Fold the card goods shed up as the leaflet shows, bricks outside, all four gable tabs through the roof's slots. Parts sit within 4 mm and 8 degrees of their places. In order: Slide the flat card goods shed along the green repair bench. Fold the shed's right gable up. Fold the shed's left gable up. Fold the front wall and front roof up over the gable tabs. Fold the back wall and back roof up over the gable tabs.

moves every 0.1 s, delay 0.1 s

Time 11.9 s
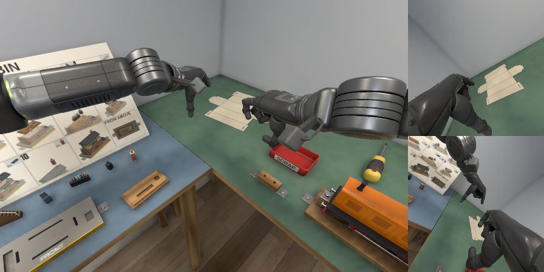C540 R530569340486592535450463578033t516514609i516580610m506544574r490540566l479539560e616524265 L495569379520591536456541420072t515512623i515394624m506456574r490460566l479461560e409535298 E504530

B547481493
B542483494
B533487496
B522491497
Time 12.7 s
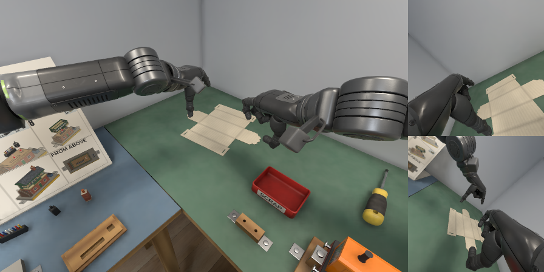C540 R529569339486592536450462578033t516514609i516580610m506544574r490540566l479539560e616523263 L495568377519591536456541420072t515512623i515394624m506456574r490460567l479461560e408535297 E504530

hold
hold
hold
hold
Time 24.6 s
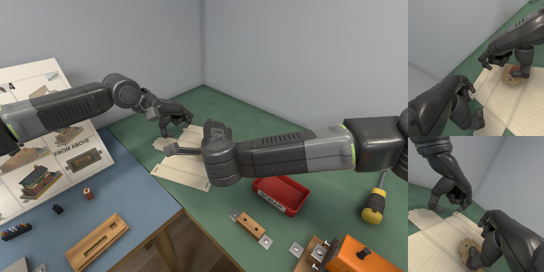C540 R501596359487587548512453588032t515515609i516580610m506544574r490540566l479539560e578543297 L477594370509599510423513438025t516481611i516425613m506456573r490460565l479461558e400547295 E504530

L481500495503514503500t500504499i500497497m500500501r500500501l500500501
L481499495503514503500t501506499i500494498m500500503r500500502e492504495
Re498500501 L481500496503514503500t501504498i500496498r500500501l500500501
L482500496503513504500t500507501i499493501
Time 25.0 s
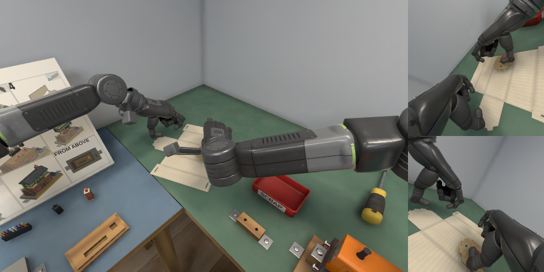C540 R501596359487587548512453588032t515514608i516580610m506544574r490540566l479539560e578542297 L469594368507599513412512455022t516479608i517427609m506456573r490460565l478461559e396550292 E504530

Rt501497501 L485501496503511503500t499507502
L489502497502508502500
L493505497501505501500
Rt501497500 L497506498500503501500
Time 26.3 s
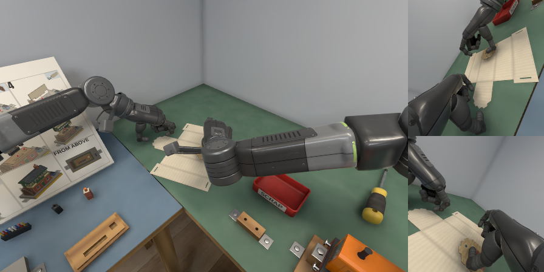C540 R501596359487587548512453588033t516514609i516580610m506544574r490540566l479539560e578541297 L461598367505599515404509472033t516486609i516420610m506456574r490460566l478461560e394553291 E504530

L503508504
L503506502
Rt501497500 L504503500
L505502500
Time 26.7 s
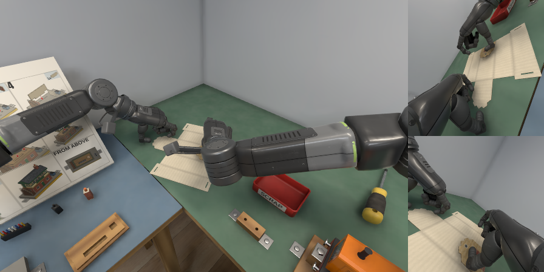C540 R501596359487587548512453588033t516514609i516580610m506544574r490540566l479539560e578541297 L462601369505599516403509476033t516486609i516420610m506456574r490460566l478461560e396555292 E504530

L507502500
L507502500
L506502498
L505501497
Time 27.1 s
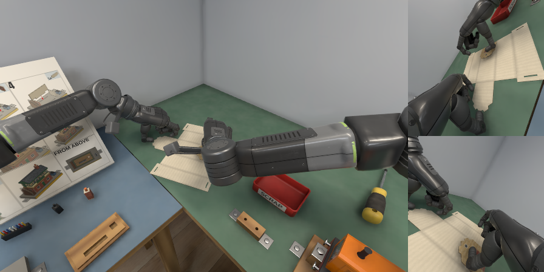C540 R501596359487587548512453588033t516514609i516580610m506544574r490540566l479539560e578541297 L464601369505599516403509476033t515486608i516420610m506456574r490460566l478461560e397556293 E504530

L505501496
L505500496
L505498496
L504494496
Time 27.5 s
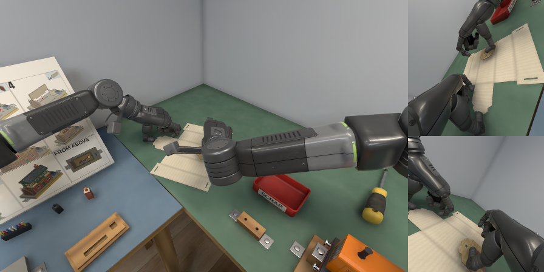C540 R501596359487587548512453588033t515514609i516580610m506544574r490540566l479539560e578541297 L465601368505599516403509476033t514487609i516420610m506456574r490460566l478461560e397555293 E504530

Rt502496500 L504488496t503499500
L505484497e502490502
Rt502496500 L507482497499498499500
Rt502496501 L509481497498495499500t504498499
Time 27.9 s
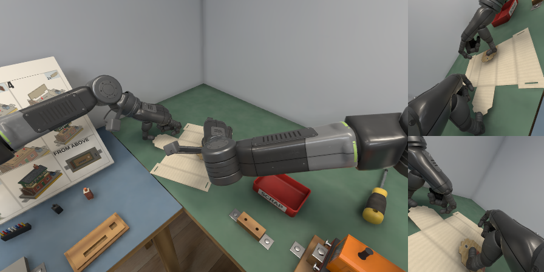C540 R501596359487587548512453588034t515513608i516580610m506544574r490540566l479539560e578541297 L466598368505599516403509476034t514487610i516420610m506456574r490460566l478461560e397553293 E504530

Rt503495501 L512481496496491498500
L514482497495487497500
Rt503495501 L516485496495485496500t504497499
R500504498501500500500t503494501 L517488496495484496500
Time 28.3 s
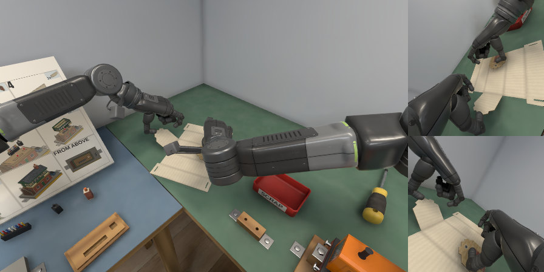C540 R501596359487587548512453588034t515512609i516580610m506544574r490540566l479539560e578541297 L469591367506599513406510467034t514487609i516420610m506456574r490460566l478461560e398549293 E504530

L518490495494484496500
L518493495494484497500
Rt502493501 L517494496495484497500t502500500e505486501
Rt502492500 L517497495495485497500t499501500e507486502
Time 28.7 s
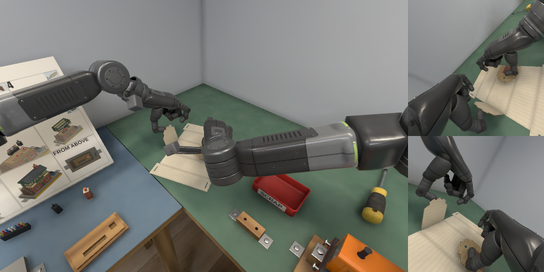C540 R501596359487586548512453587035t517512609i516580610m506544574r490540566l479539560e578541297 L476586366509599506417511445031t518485608i516420610m506456574r490460566l478461560e399544294 E504530

L516500495495485496500t498501500
R499504498 L516503496496485496500
Rt501493500 L512510499495485497500
L509513502495485497500t499501500
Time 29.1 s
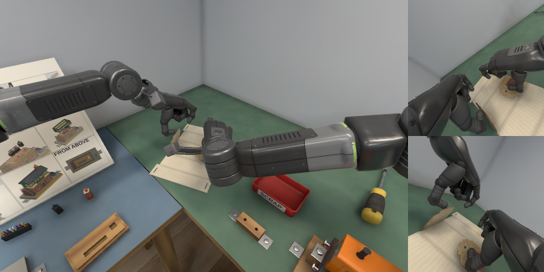C540 R501596359487586549512453587036t517511609i516580610m506544574r490540566l479539560e578541297 L482587364513599501432510428032t516485608i516420610m506456574r490460566l478461560e401540295 E504530

L506516502495485497500
L505516499495485497500
L503516498496487497500
L503513499497491498500e503501502
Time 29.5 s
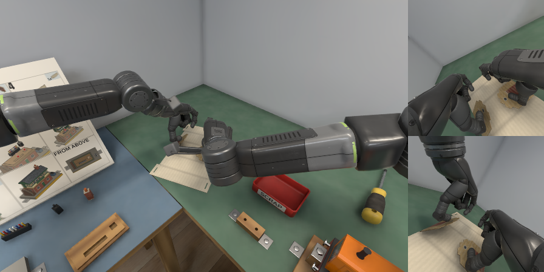C540 R501596359487586549512453587036t517511609i516580610m506544574r490540566l479539560e578541297 L485593365517598497449506414033t515486608i516420610m506456574r490460566l478461560e403540296 E504530

L502511499499495499500e503501502
L502509499e503501502
L502507498
L502506498
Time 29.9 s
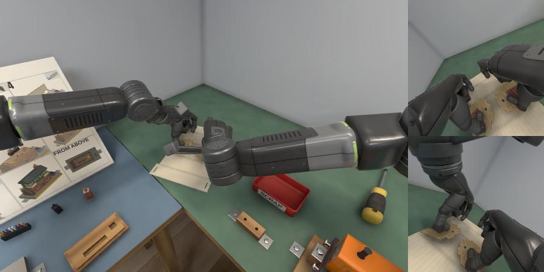C540 R501596359487586549512453587036t517511609i516580610m506544574r490540566l479539560e578541297 L486598365520598497457505410033t515486608i516420610m506456574r490460566l478461560e404540296 E504530

L502504499
hold
Lt500500501
L500500499
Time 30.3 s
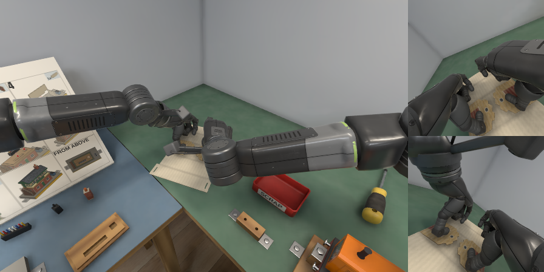C540 R501596359487586549512453587036t517511609i516580610m506544574r490540566l479539560e578541297 L487600364519598497456506410033t515486608i516420610m506456574r490460566l478461560e405541297 E504530

hold
hold
hold
Lt501500501
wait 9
R500501498500502499500 L501498499500501500500
R500495497500505499500 L501493498500502501500
R502487496500507499500 L500485499501503501500t500506508i499494508
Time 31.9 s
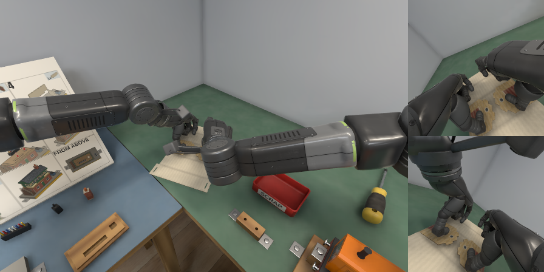C540 R501595359488587548513453587037t517509609i516580610m506544574r490540566l479539560e577541297 L487599364519598496456505411033t516486609i516420610m506456574r490460566l478461560e405541297 E504530

R505480496500508499500 L499476501502503502500t500509513i500492516
R507476496500509498500t498506500 L497472503502504502500t499515513i500486514
R508476496499509498500t498509500 L497471504501504502500t500517507i500484506
R508476497499509498500 L498472504501503502500t502515501i500485499
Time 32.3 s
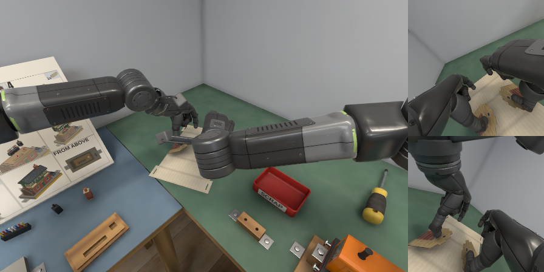C540 R503588357495587549522453586039t517508609i516580610m506544574r490540566l479539560e575537297 L486590365517599497451506413053t515499623i515406625m506456574r490460566l478461560e405538296 E504530

R506477498499509499500 L500474504501503502500t500509499e505490500
R503480500499508499500 L503477503501504502500t499505499e507490501
R499485501499508498500 L506483501501504502500
R497491502499509498500 L508489500501504502500
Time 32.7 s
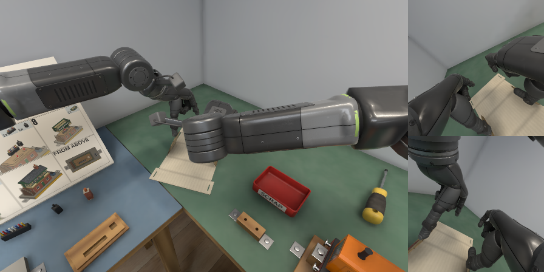C540 R505580357502588547531454583033t516514609i516580610m506544574r490540566l479539560e572532296 L486581367514599498447505415070t515512623i515397625m506456574r490460566l478461560e406534296 E504530

R496498501499509499500 L509497500501503502500
R497504501499507499500 L507503501501502501500
R499509500 L506507501
R501510500 L504508501
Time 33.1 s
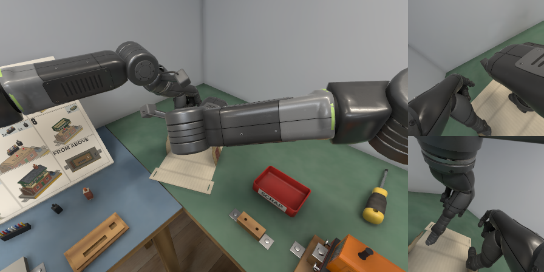C540 R504579358509589545539455580033t516514609i516580610m506544574r490540566l479539560e565531297 L489580367512599498443505418070t515512623i515397625m506456574r490460566l478461560e409534297 E504530

R502508499 L503507502
R501505499 L502505502
hold
hold
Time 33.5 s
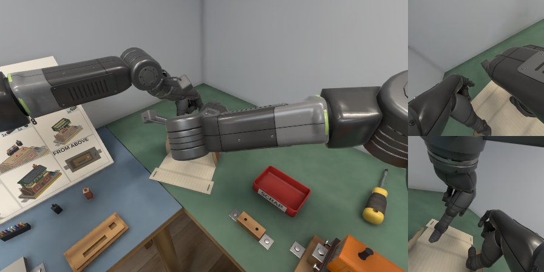C540 R504583358509589545539455580033t516514609i516580610m506544574r490540566l479539560e565533298 L489583368512599498443505418070t515512623i515397625m506456574r490460566l478461560e410535298 E504530

hold
hold
hold
R502499498
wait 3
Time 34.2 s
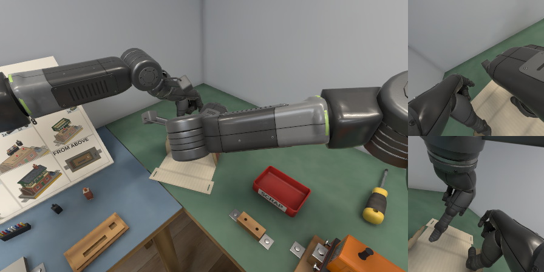C540 R504583358509589545539455580033t516514609i516580610m506544574r490540566l479539560e565533298 L489583368512599498443505418070t515512623i515397625m506456574r490460566l478461560e410535298 E504530

hold
hold
hold
hold
hold
R501499499
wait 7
R501499499
hold
hold
hold
hold
hold
R505499497500496500500 L495498500500497500500
R509500495500493500500 L490498500500494500500
R511499494500494500500 L487498501500494500500
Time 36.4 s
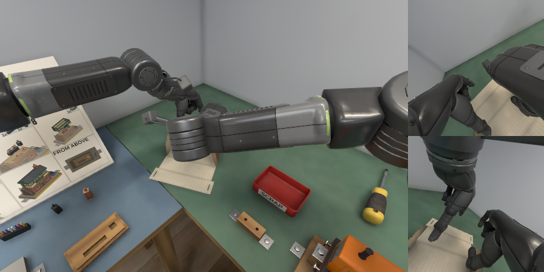C540 R505583358509589546538455581033t516514609i516580610m506544574r490540566l479539560e566533297 L489583369512599498445505417070t515512623i515397625m506456574r490460566l478461560e410535298 E504530

R509500493 L489499500
R507499495 L491499501
R504500497 L494499500
R503499498
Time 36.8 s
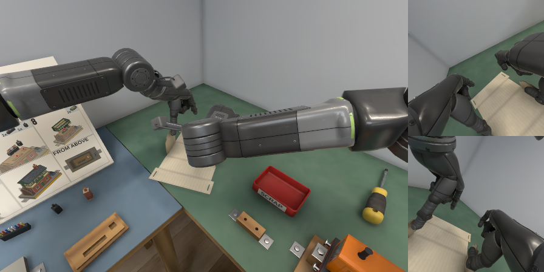C540 R508583356506589546533455583033t516514609i516580610m506544574r490540566l479539560e572532296 L484583369512599499449505414070t515512623i515397625m506456574r490460566l478461560e407535296 E504530

hold
hold
hold
hold
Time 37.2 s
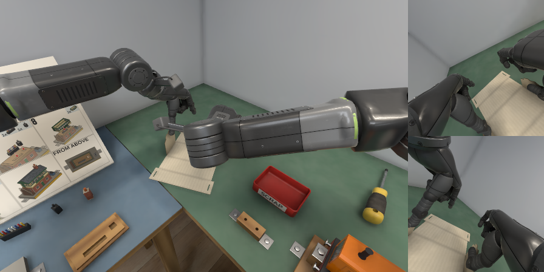C540 R509583355506589546533455583033t516514609i516580610m506544574r490540566l479539560e572532296 L483583369512599499449505414070t515512623i515397625m506456574r490460566l478461560e406535296 E504530

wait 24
R502499499 L500498499
R504499498
L500499500
L500499499
hold
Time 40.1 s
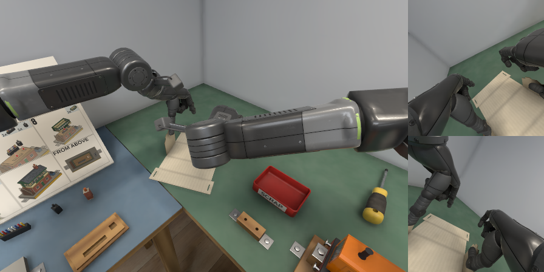C540 R509583355506589546533455583033t516514609i516580610m506544574r490540566l479539560e573532296 L483583370512599499449505414070t515512623i515397625m506456574r490460566l478461560e406535296 E504530

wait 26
R502499499
hold
hold
hold
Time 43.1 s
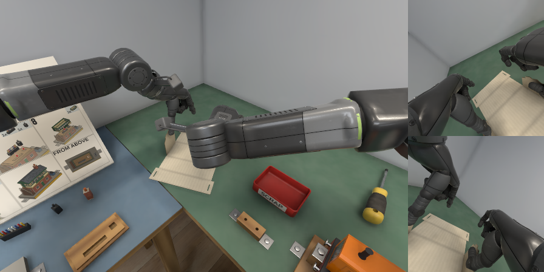C540 R510584355506589546533455583033t516514609i516580610m506544574r490540566l479539560e573532296 L483583369512599499449505414070t515512623i515397625m506456574r490460566l478461560e406535296 E504530

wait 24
R499496499
R498494499
R499489499
R502486499
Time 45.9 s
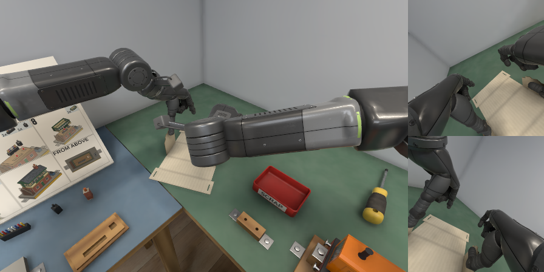C540 R509582355506589546533455583033t516514609i516580610m506544574r490540566l479539560e573532296 L483583369512599499449505414070t515512623i515397625m506456574r490460566l478461560e406535296 E504530

R507485497
R512489495
R517497494
R517506494
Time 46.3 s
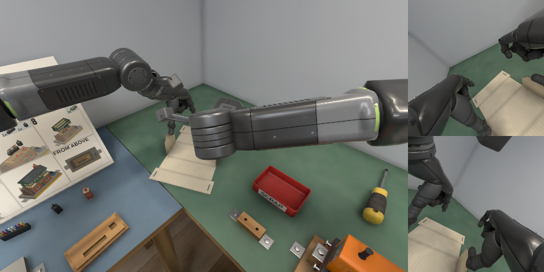C540 R512577354506589546533455583033t516514609i516580610m506544574r490540566l479539560e576529294 L483583369512599499449505414070t515512623i515397625m506456574r490460566l478461560e406535296 E504530

R511512496
R504514498
R499510500
R497505500
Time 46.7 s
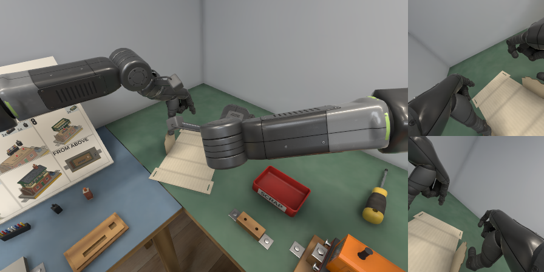C540 R516582353506589546533455583033t516514609i516580610m506544574r490540566l479539560e579531294 L483583370512599499449505414070t515512623i515397625m506456574r490460566l478461560e406536296 E504530

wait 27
R500499499
hold
hold
hold
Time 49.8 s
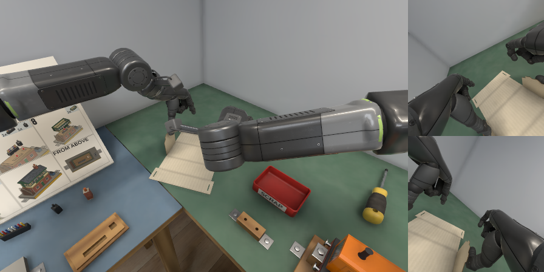C540 R515583354506589546533455583033t516514609i516580610m506544574r490540566l479539560e578532294 L483583369512599499449505414070t515512623i515397625m506456574r490460566l478461560e406535296 E504530

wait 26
R500499499
hold
R500499500
hold
R500499499
hold
hold
hold
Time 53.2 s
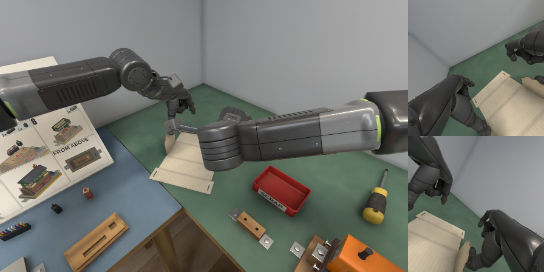C540 R514583354506589546533455583033t516514609i516580610m506544574r490540566l479539560e578532295 L483583369512599499449505414070t515512623i515397625m506456574r490460566l478461560e406535296 E504530

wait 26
R503497498
R504494498
R503488498
R500484499
R495484501
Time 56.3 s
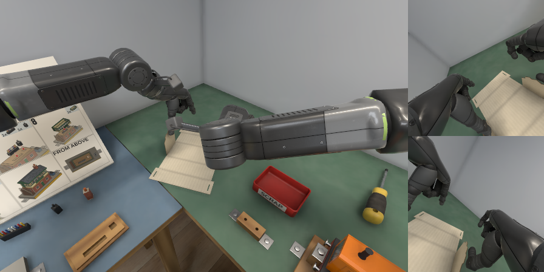C540 R515581353506589546533455583033t516514609i516580610m506544574r490540566l479539560e579531294 L483583369512599499449505414070t515512623i515397625m506456574r490460566l478461560e406535296 E504530

R490488502
R485494504
R484499504 L501499499
R486501501 L503499499500502500500
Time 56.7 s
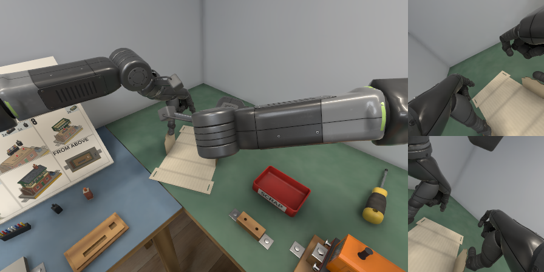C540 R512577355506589546533455583033t516514609i516580610m506544574r490540566l479539560e576529294 L483583370512599499449505414070t515512623i515397625m506456574r490460566l478461560e406535296 E504530

R490500495 L506499498499505499500e505501503
R487499480497499501500 L512500499498510497500
R481500466493498501500 L517502499497514495500
R477506462490497500500 L519505500496517494500
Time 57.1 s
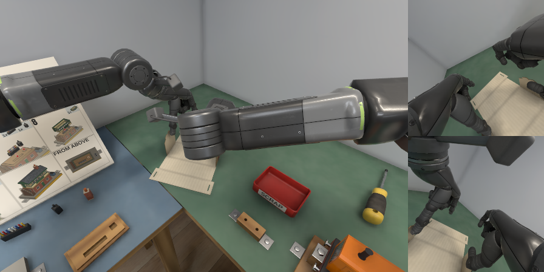C540 R506578352506589544533456584033t516514609i516580610m506544574r490540566l479539560e571529295 L485583370514599497443505418070t515512623i515397625m506456574r490460566l478461560e408537297 E504530

R478512465489497500500 L518506499495517494500
R478518469489497500500 L518508498496517493500
R479521471489497500500 L517509496496517493500
R479521473489497500500 L516511494496518494500
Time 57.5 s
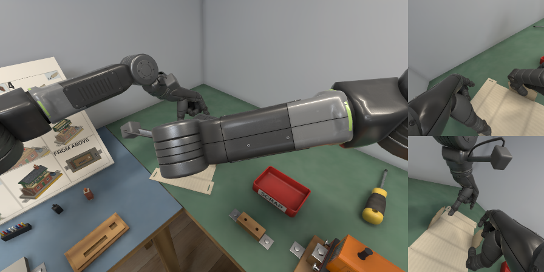C540 R497583338504595531530469590033t516514609i516580610m506544574r490540566l479539560e565530297 L493586369520597486426506433070t515512623i515397625m506456574r490460566l478461560e414546302 E504530

R480521475489497501500 L516511492496518494500
R482518482490498501500 L516512492496517494500
R484516490492498500500 L515513493496516494500
R485513497494498500500 L512513494497513495500
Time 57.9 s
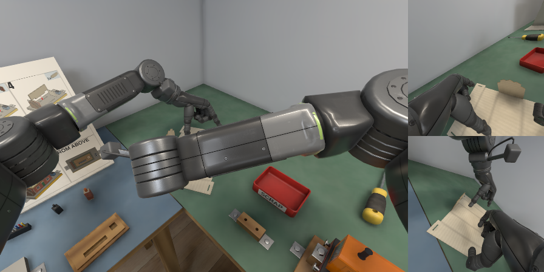C540 R488592328503599517526483595033t516514609i516580610m506544574r490540566l479539560e558534298 L499591367524594475412510453070t515512623i515397625m506456574r490460566l478461560e423554305 E504530

R487511502496499500500 L508512496498508497500
R488509504497499501500e490516503 L504510497
R489508505497499501500e493523504 L502509498
R493505503e496518503 L500506499
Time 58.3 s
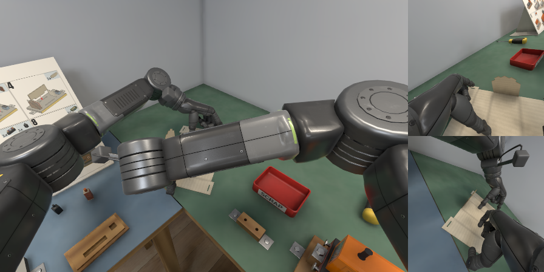C540 R482597328503599510525490596033t516514609i516580610m506544574r490540566l479539560e553538299 L502596365525592469407513465070t515512623i515397625m506456574r490460566l478461560e430559306 E504530

Re498508501
hold
hold
hold
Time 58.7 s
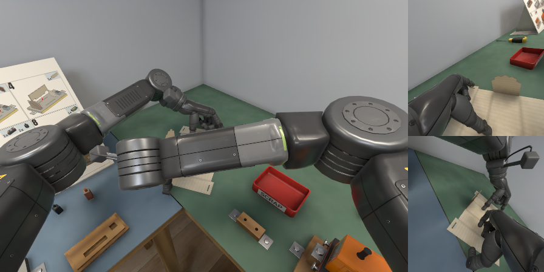C540 R480599329502600508524491597033t516514609i516580610m506544574r490540566l479539560e552543300 L502597365524592469407512465071t516513623i515397625m506456574r490460566l478461560e431559307 E504530

R500504500
R500507500e500512502
R500508499e500516502 Le497501500
R501506500e501516502 Lt498499500
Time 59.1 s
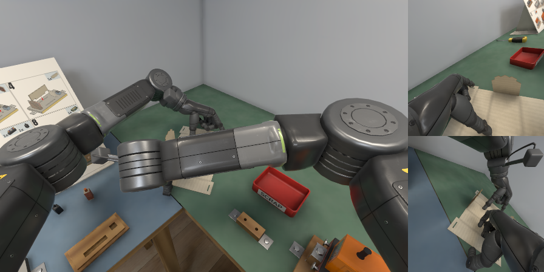C540 R480600329502600508524491597033t516514609i516580610m506544574r490540566l479539560e552545301 L503597365524592469407512465071t516513623i515397625m506456574r490460566l478461560e431559307 E504530

R501503501
R502502503
R503502505
R503502505 L500505499
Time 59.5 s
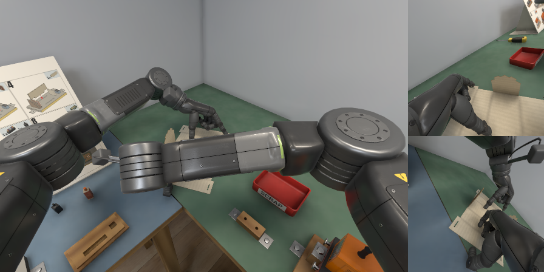C540 R480601330502600508524492597033t516514609i516580610m506544574r490540566l479539560e552548301 L502596365524592469407512465071t515512623i515397625m506456574r490460566l478461560e430558307 E504530

R503502505
R503502505
R503501504t500500501
R502500504
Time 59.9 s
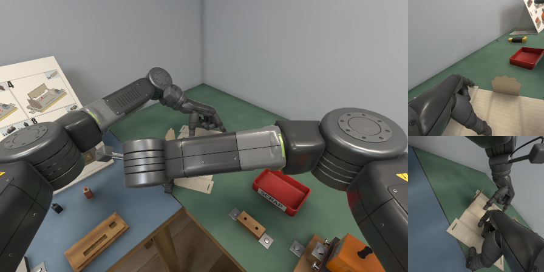C540 R481601331502600508524492597033t516514608i516580610m506544574r490540566l479539560e553548301 L503596365524592469407512465071t515513623i515397625m506456574r490460566l478461560e431558307 E504530

R502497503
R502493503t499502500
R502488503
R502483503502501500500
